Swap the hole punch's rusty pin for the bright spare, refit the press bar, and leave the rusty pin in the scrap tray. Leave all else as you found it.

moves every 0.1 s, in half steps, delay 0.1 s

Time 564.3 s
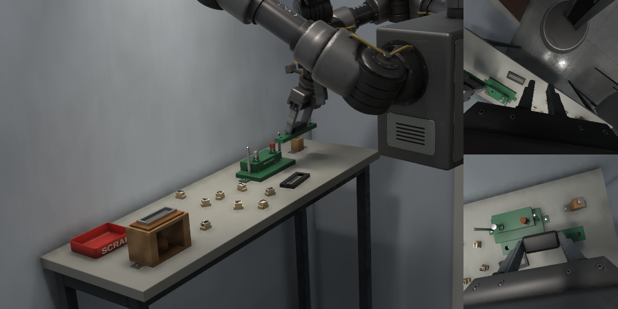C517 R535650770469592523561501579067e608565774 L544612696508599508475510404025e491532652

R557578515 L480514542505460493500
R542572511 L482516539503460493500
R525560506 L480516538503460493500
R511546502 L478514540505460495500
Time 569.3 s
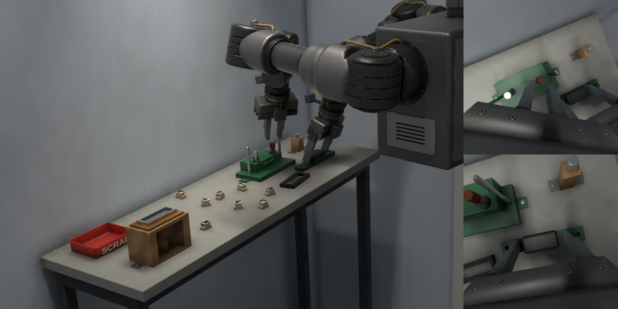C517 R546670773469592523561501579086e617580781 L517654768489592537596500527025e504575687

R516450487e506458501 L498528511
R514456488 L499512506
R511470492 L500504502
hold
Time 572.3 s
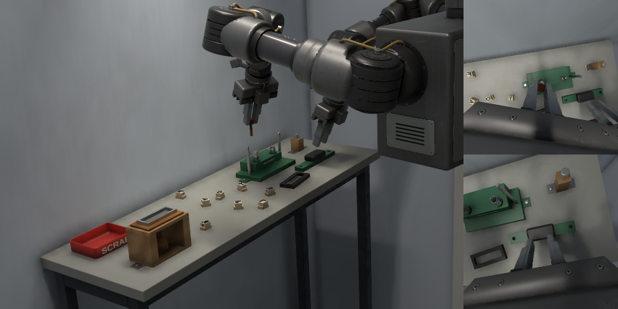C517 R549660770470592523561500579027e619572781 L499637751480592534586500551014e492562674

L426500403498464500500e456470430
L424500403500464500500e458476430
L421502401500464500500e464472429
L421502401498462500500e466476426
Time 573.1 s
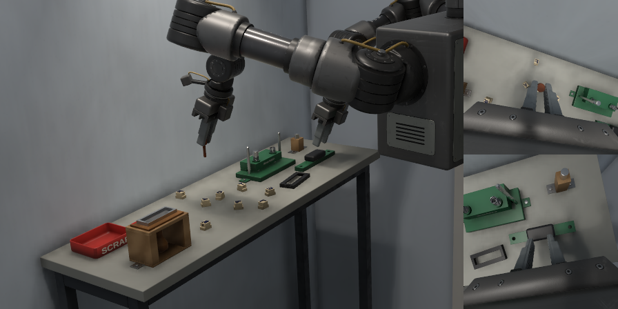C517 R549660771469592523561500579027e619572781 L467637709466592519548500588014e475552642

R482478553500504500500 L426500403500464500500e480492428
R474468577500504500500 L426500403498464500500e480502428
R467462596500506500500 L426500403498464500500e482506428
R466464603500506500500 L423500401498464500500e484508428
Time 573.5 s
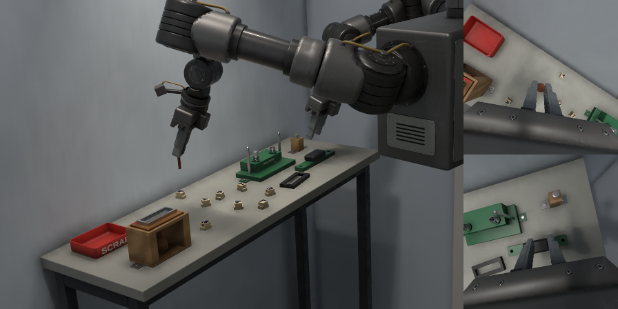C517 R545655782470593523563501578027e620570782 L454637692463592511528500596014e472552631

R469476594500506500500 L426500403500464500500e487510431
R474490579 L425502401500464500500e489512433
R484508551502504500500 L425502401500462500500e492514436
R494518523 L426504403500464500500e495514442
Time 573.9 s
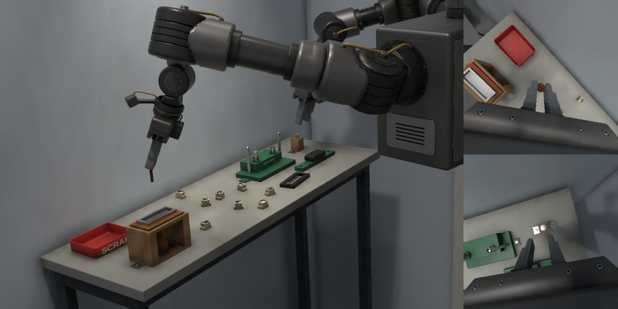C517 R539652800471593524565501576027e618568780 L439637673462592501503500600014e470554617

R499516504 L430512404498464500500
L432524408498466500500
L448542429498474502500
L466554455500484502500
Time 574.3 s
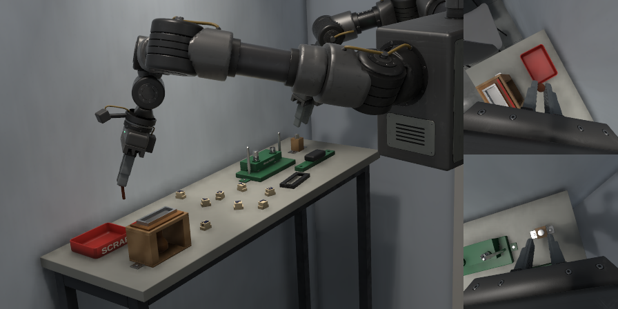C517 R539654801472593525566500575027e616570780 L424642653463593491478500597014e468559605

L485550480
L495534495
L502516502500500500500
L502504502
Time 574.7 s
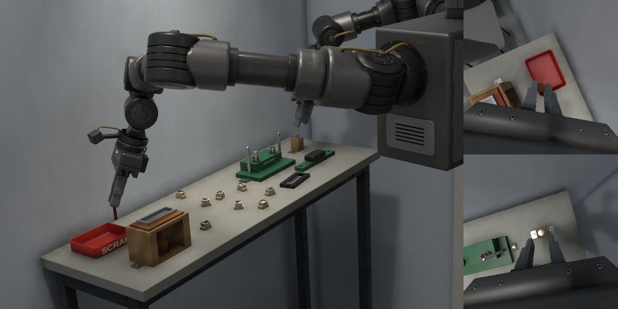C517 R538654801472593525566500575027e616570780 L422650650463592490475500597014e467563604

hold
hold
R496510503
R493520507
R490536512
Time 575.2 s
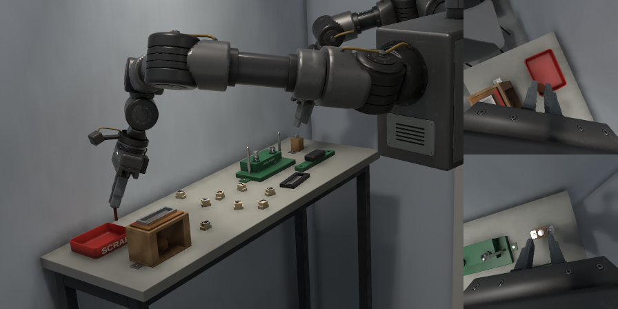C517 R538655801472593525566500575027e615572779 L422650650463592490475500597014e467564605

R488542514
R488538512
R491526508
R496512503500500502500
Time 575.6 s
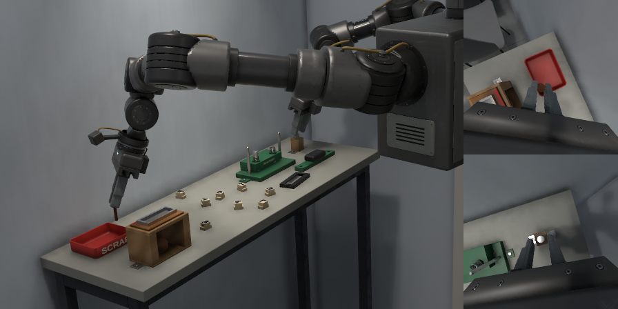C517 R536663804472593525566500575027e612577778 L422650650463592490475500597014e467564605

R500504500
hold
hold
hold
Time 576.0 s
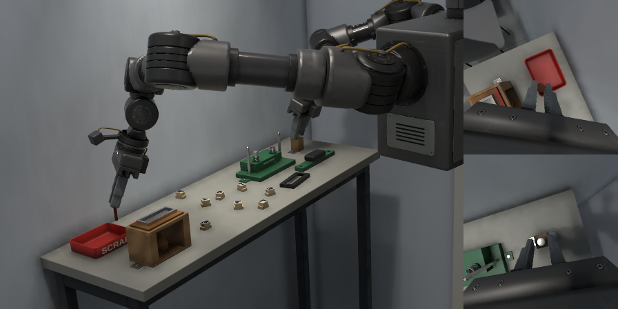C517 R536664804471592525566500575027e612578778 L423650650463592490475500597014e467564605

R500500500500500500473
hold
hold
hold
hold
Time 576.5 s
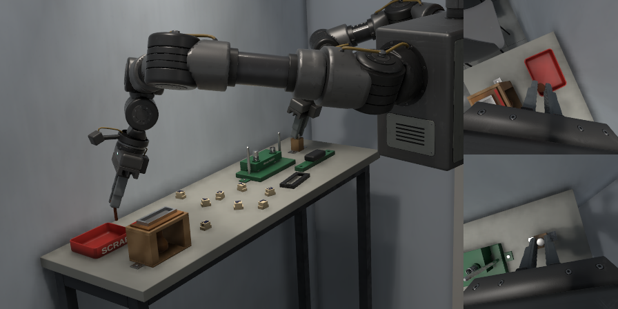C517 R535664804471592525566500575015e612578778 L422650650463592490475500597014e467564605

hold
R500492500
R500480500
R500462500
R500442500
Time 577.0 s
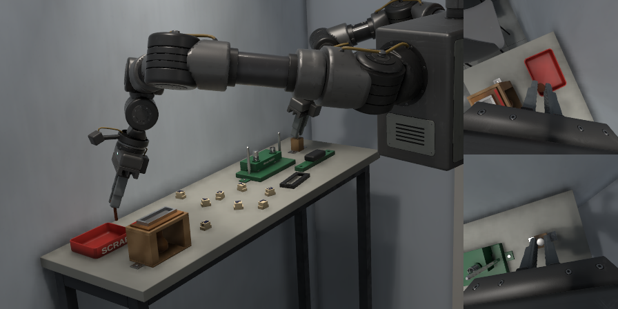C517 R535661804471592525566500575014e613575778 L422650650463592490475500597014e467564605

R497422496500498500500
R494410491
R483412468500494500500
R466426439500488500500
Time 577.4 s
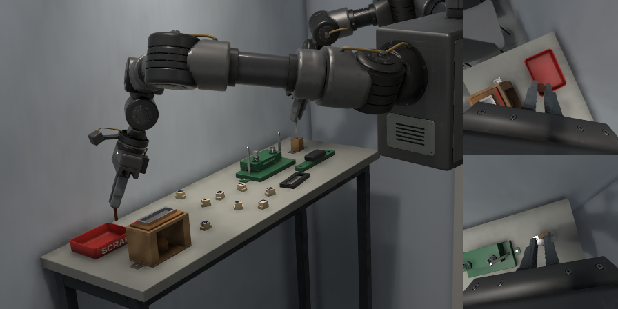C517 R535646803471592525565501576014e614565777 L422650650463592490475500597014e467564605

R452452413500482498500
R442476402500480498500
R439496396500478500500
R439508396500478500500e447496460
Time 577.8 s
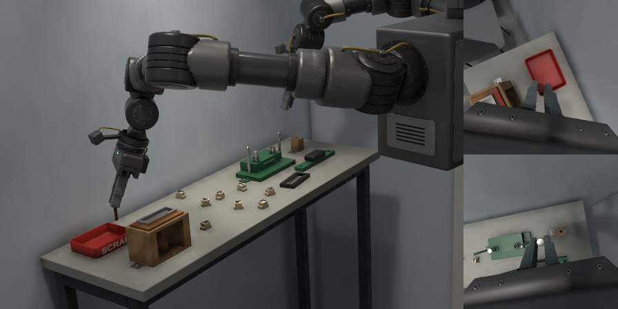C517 R527638789469593522557500582014e608561773 L423650650463592490475500597014e467564605

R450526413500482500500
R466546443500488500500
R485556472
R496548490
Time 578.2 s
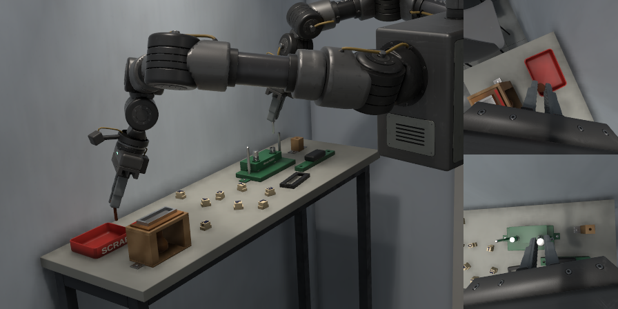C517 R516644771467593518546500589014e598565766 L422650650463592490475500597014e467564605

R500528500
hold
hold
hold
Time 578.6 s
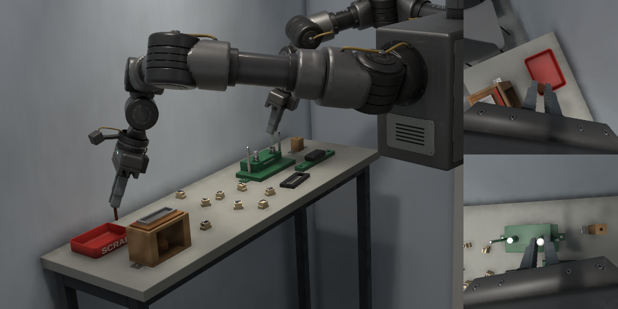C517 R516649770466593517546500589014e597567766 L422650650463592490475500597014e467564605

hold
hold
R502500500
hold
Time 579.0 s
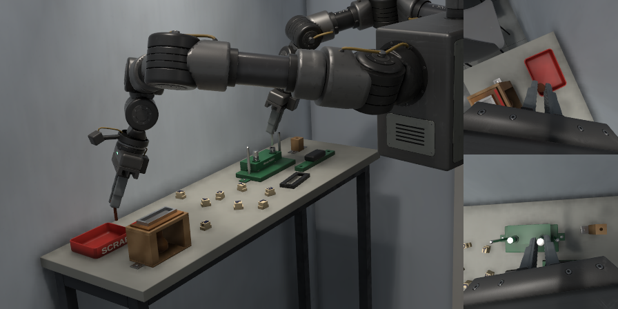C517 R516649770466593518546500589014e597567766 L422650650463592490475500597014e467564605

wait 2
R500500500
R500504500
R500506500
R500510500
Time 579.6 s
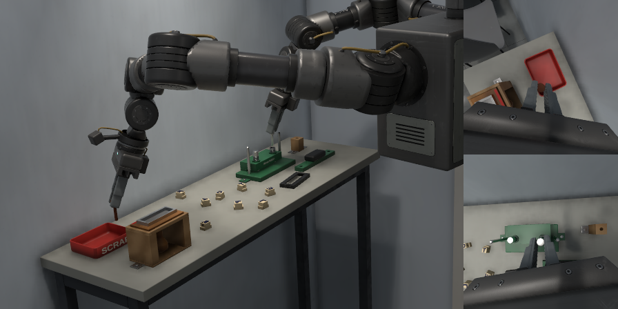C517 R516649770466593517546500589014e597568766 L422650650463592490475500597014e467564605

R500512500
R500512500
R500512500
R502512500
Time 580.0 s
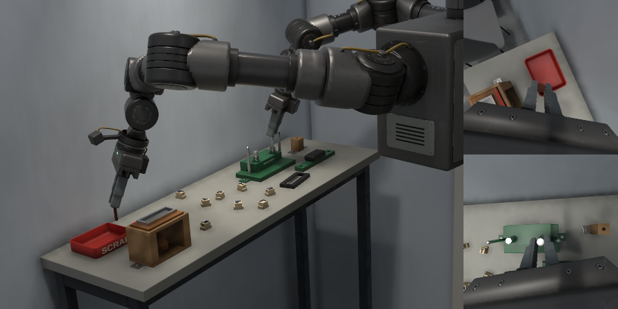C517 R516652770466593517546500589014e597569766 L422650650463592490475500597014e467564605

R502512500
R500510500
R500510500
R500512500
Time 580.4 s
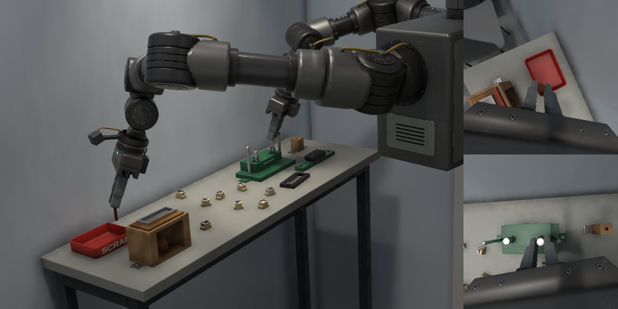C517 R516654770466593517546500589014e597571766 L422650650463592490475500597014e467564605

R502512500
R502512500
R502512500
R500512500
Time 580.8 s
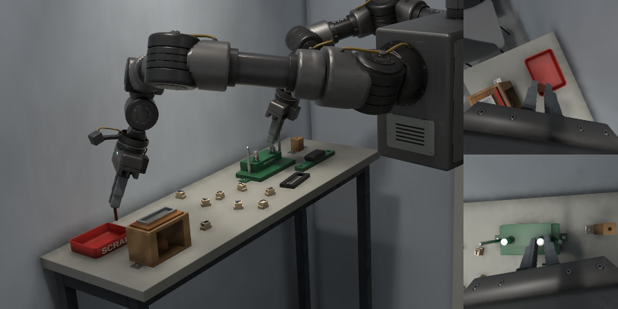C517 R516656770466593518546500589014e597573767 L422650650463592490475500597014e467564605

R500512500
R500510500
R500506500
hold
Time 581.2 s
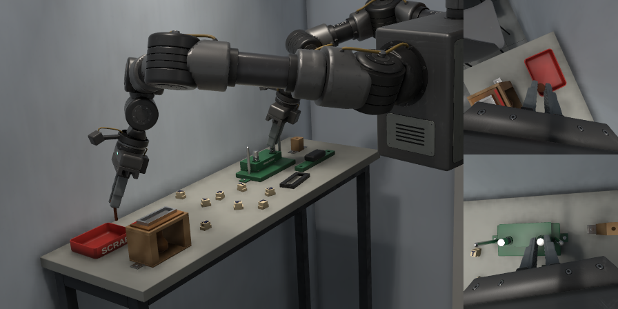C517 R516659770466593517546500589014e596574766 L422650650463592490475500597014e467564605

hold
R502500500500498500510
hold
R502500500500500500500
R500500500
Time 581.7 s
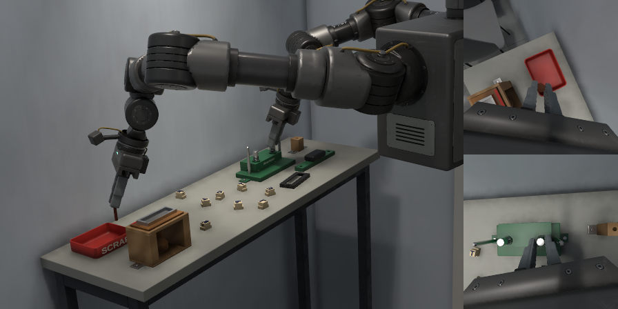C517 R516659770466593517546500589025e596574767 L422650650463592490475500597014e467564605

R500498500
R500490500
R500478500
R500460500
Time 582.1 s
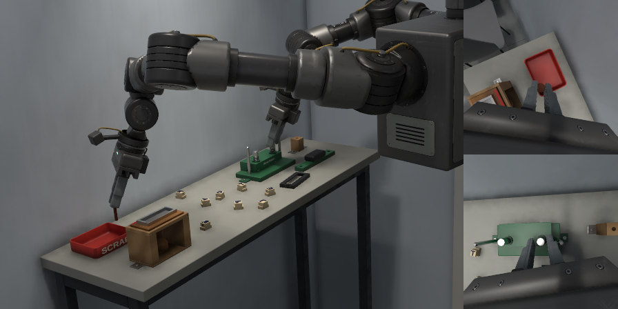C517 R516657770466593517546500589024e596573767 L422650650463592490475500597014e467564605

R506444499
R528436500500504498500
R554440497498508498500
R585464499497512496500
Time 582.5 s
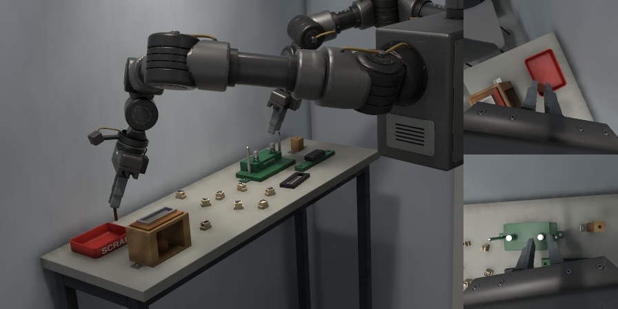C517 R519647770467593518547500588024e599567767 L422650650463592490475500597014e467564605

R605492497497514496500
R613512496497516494500e570492543
R609522495495516495500e565498538
R590532496495514495500
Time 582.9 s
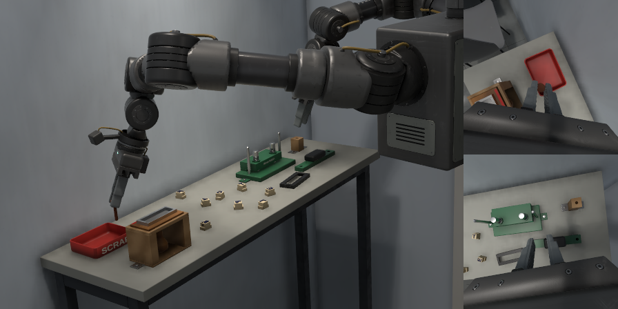C517 R541646769471594519557500582024e614563777 L423650650463592490475500597014e467563605

R568542497497510496500
R538540498
R514530500500502498500
R502516500
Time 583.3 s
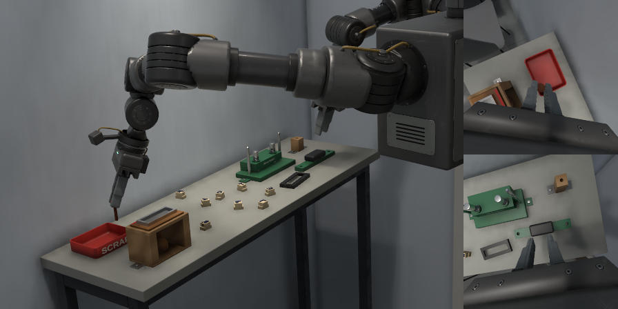C517 R550653769473594519560501580024e619566781 L423650650463592490475500597014e467563605

hold
hold
R502500500
hold
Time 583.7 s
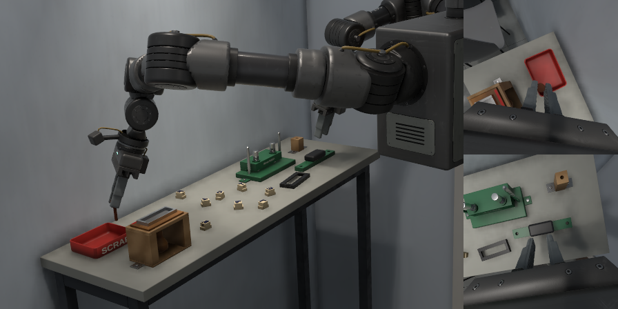C517 R550654769474595519561500580024e619567781 L422650650463592490475500597014e467563605

hold
hold
R498508500500500500540
R494516503500500500540
R495522505500500500540
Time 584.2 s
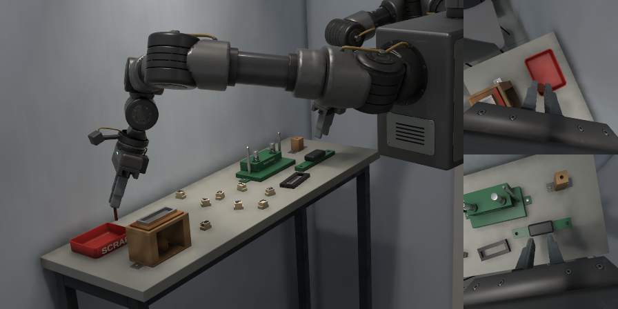C517 R550655769474595519561500580025e619568781 L422650650463592490475500597014e467563605

R493524507500500500540
R493526507500500500539
R493526507
R495526505
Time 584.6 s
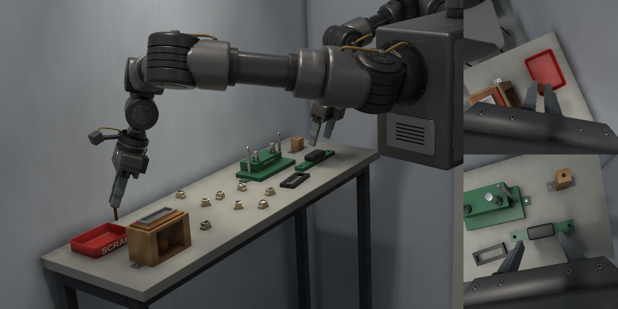C517 R549660770474595519560500580083e617572781 L422650650463592490475500597014e467563605

R493528507
R491532508500500502500
R489536508
R491534508
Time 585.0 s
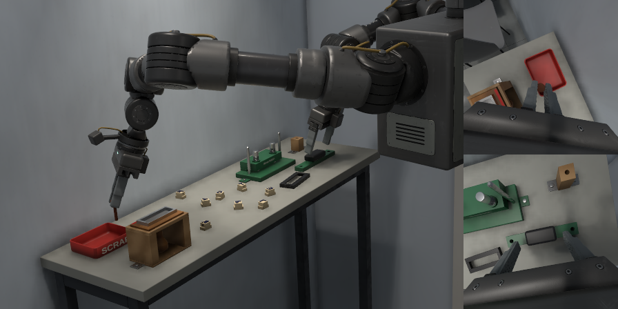C517 R547666772474595519561500580086e616577780 L422650650463592490475500597014e467563605

R493528507
R496516503
hold
hold
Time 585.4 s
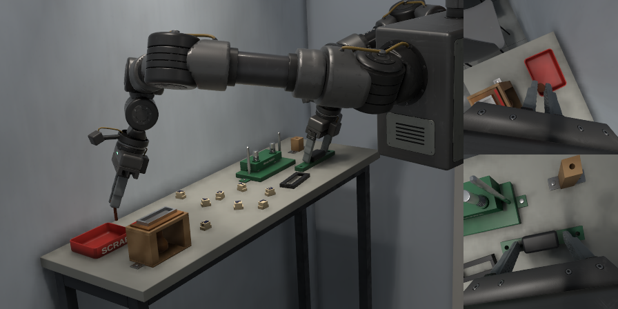C517 R546671773474595520561500580086e615580780 L422650650463592490475500597014e467563605

R502500500
hold
hold
R500500500500500500460
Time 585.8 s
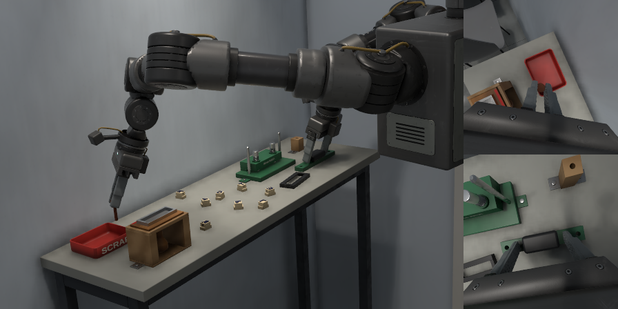C517 R546671773474594520560500580086e616580780 L422650650463592490475500597014e467563605

R500500500500500500460
R500500500500500500460
R500500500500500500460
R500498500500500500490
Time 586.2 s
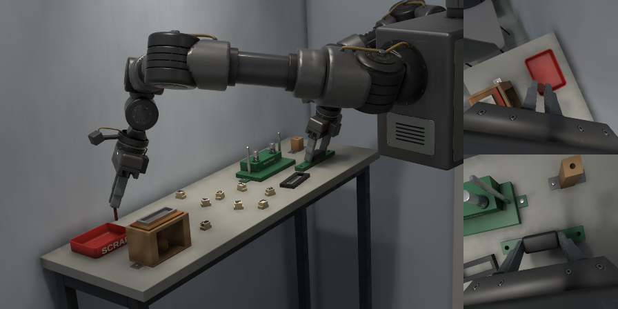C517 R546671773474594520560500580067e616580780 L422650650463592490475500597014e467563605

R500488500500500500490
R500474500500500500490
R500448500
R498424498e499444496
R489404496e499430492
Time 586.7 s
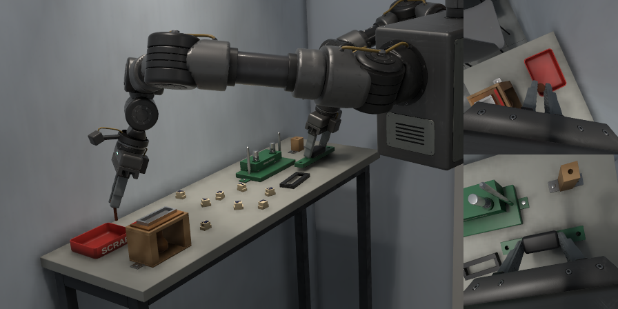C517 R546664773474595519560500580067e616574780 L422650650463592490475500597014e467563605

R476398492e487430484
R455408487e469440473
R434424482
R415448475
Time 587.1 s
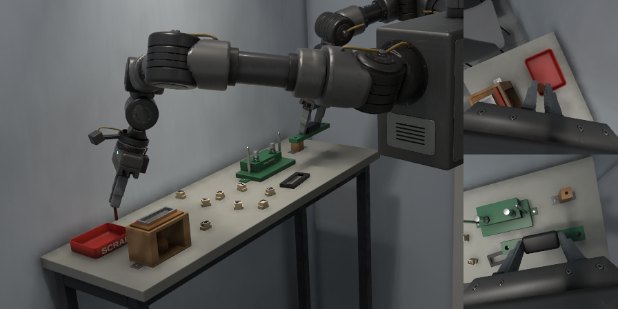C517 R540646771474595519560500580067e611562775 L423650650463592490475500597014e467563605

R402470471
R400488470
R402498471
R419510477
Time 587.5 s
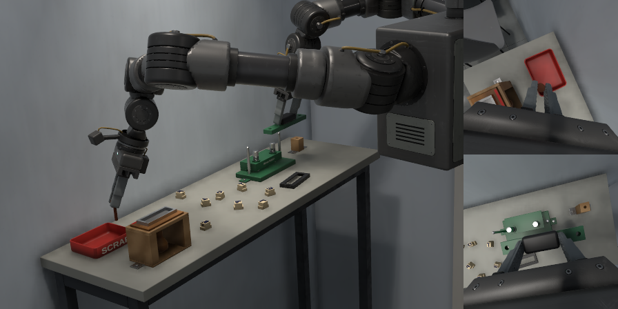C517 R523640766474595519561500580067e598561766 L422650650463592490475500597014e467563605

R438520482
R466526491
R486522498
R500512502
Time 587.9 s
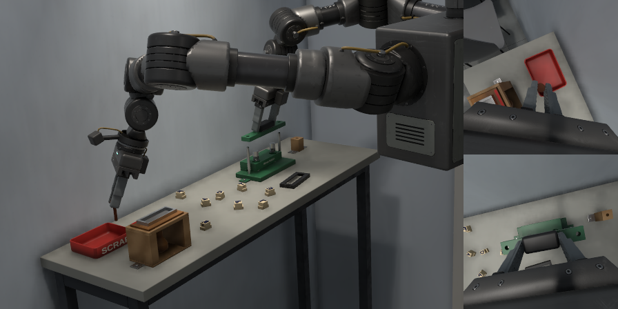C517 R510644762474595519560500580067e587565755 L422650650463592490475500597014e467563605

hold
hold
hold
hold
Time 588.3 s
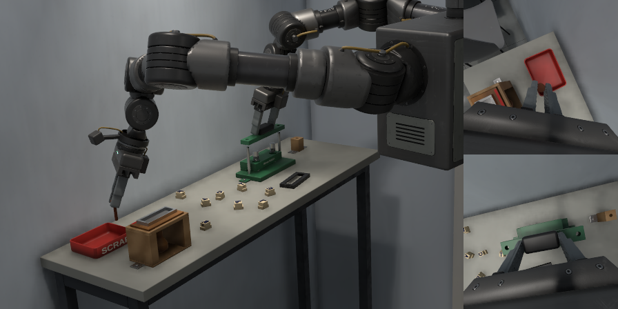C517 R510645762474595519560500580067e587566755 L422650650463592490475500597014e467563605

hold
hold
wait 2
R500500500
R502504500
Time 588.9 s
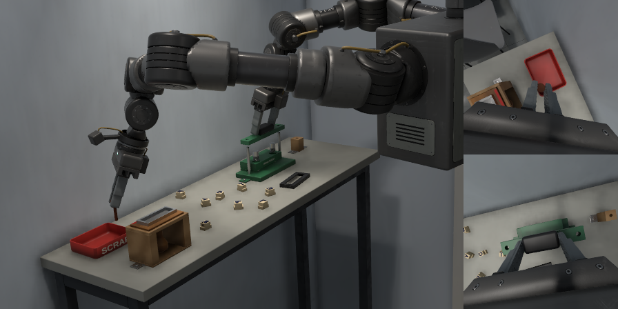C517 R510645762474595519560500580067e587566755 L422650650463592490475500597014e467563605

R502508500
R502510500
R502510500
R502510500
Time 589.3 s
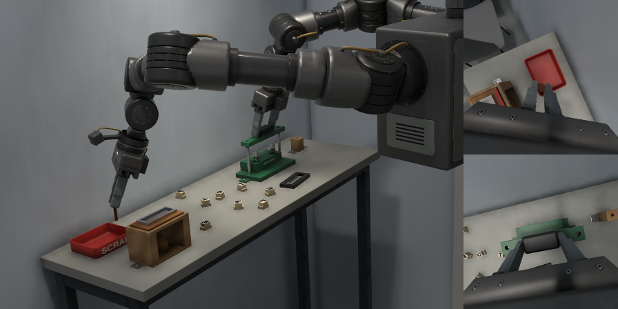C517 R510647762474595519560500580067e587567755 L422650650463592490475500597014e467563605

R502510500
R502512500
R502512500
R500510500
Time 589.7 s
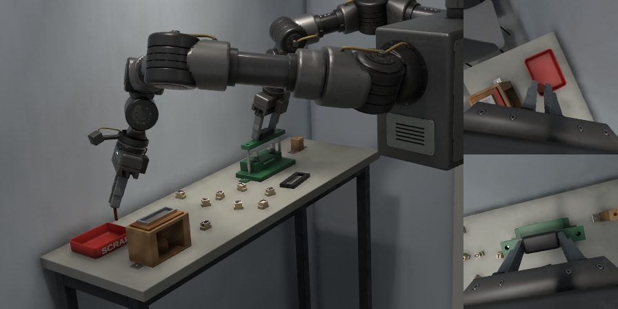C517 R510650762474594520561500579067e587569756 L422650650463592490475500597014e467563605

R500510500
R502510500
R502510500
R502506500
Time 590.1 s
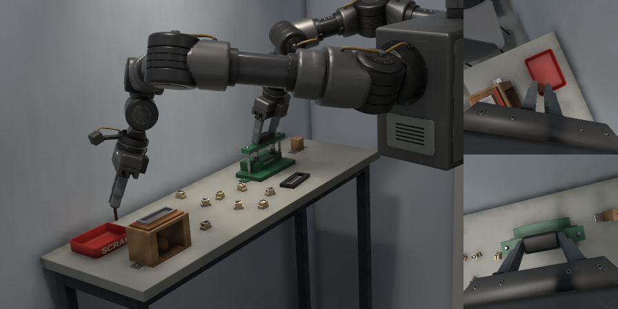C517 R510652762474594520561500580067e586570756 L422650650463592490475500597014e467563605

R500504498
hold
hold
hold
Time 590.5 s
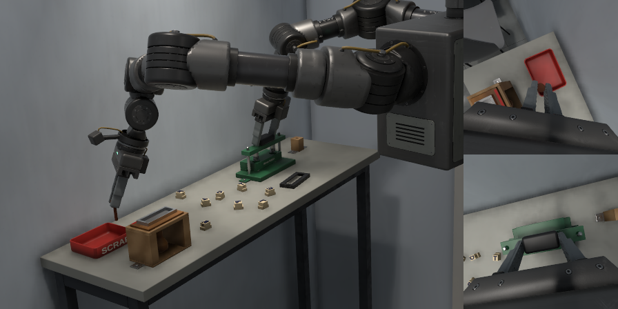C517 R510653762474594520561500580067e586571756 L422650650463592490475500597014e467563605

R502500500500500500519 L502500500500500500509
hold
hold
hold
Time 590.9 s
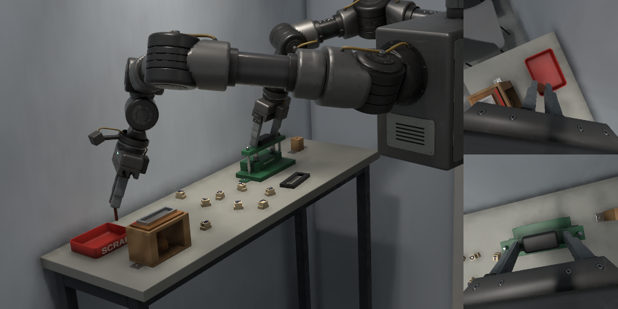C517 R510653762474594520561500580086e586571756 L423650650463592490475500597015e467564605

R500498500 L500500500
R504488497 L500508500
R507474495 L502520500
R517448489 L504542497
R525428482 L503558495
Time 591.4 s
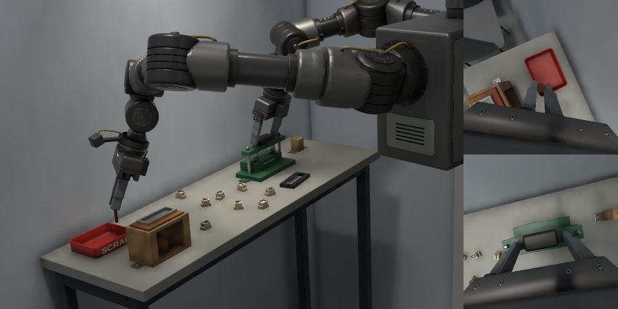C517 R511650762474594520561500580086e588568757 L423653650463592490475500597015e467566605

R540416469e531432515 L493562493501500504500
R552420459e536418510 L480550491499500506500e494538503
R558436456e538420508 L470538489497500509500e496538501
R554454459e531432501 L466530489498500511500
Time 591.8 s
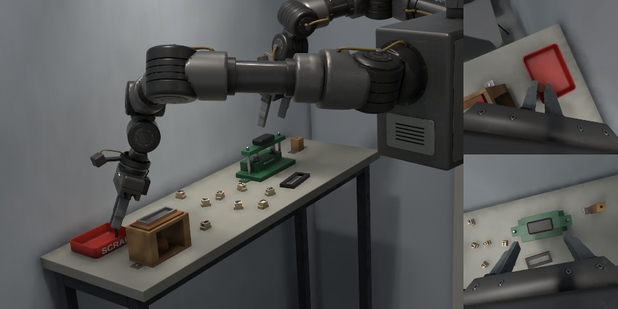C517 R519635755473594520561500580086e594553759 L420664649461591489474500597015e466573606

R542472471e522454500 L464530490498500512509
R525486482e514474500 L466534491498500511500e499530506
R511496492 L472532492497500509500e497530505
L481522495e498524500
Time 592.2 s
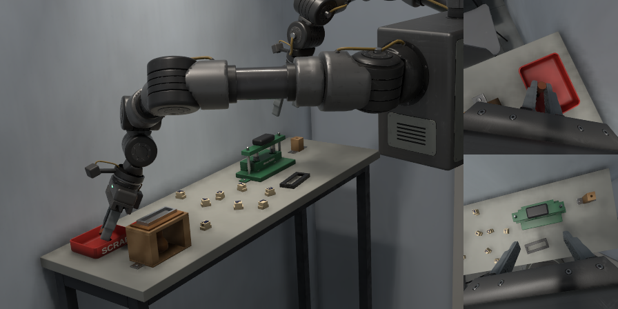C517 R526629750473594520561500579086e598547759 L414669647455588488474500597016e466577607

L491508497499500504500
hold
hold
hold
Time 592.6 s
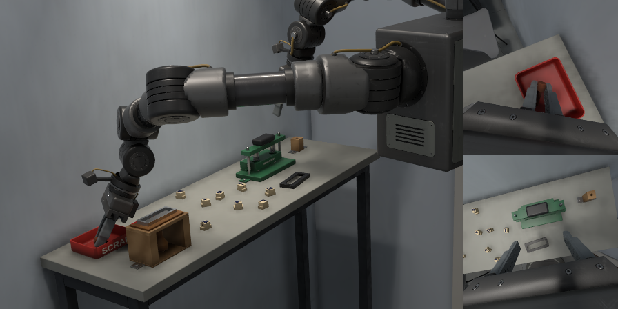C517 R526629750474594520561500580086e598547759 L412672646452587487474500597015e466580607

hold
L500500500500500500511
hold
hold
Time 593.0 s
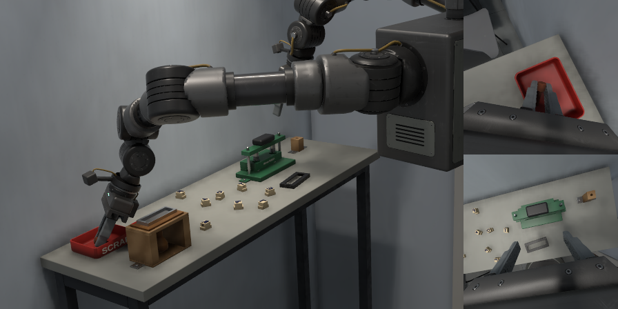C517 R526629750474595520561500580086e598547759 L412672646452587487474500597024e466580607

hold
L500494500
L500482500
L502458502
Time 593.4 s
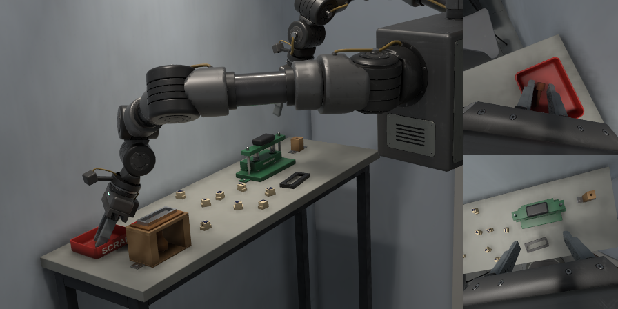C517 R526629750474595520561500580086e598547759 L412671646452587487474500597026e466579607

L504430501
L511408504
L521398505
L527400506e506446489
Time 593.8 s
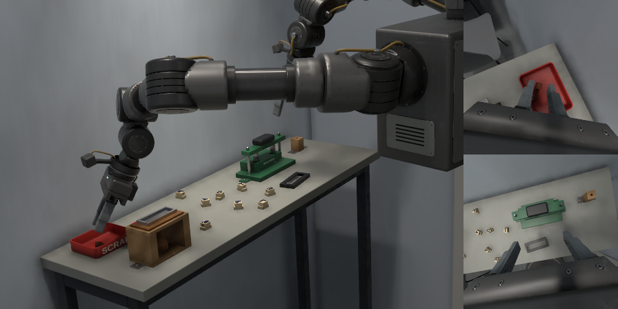C517 R526629750474595520561500580086e598547759 L413657647452587487474500597026e466572603

L528412508e509438494
L523434506e508448501
L517456505e507464503
L511478502e504480501
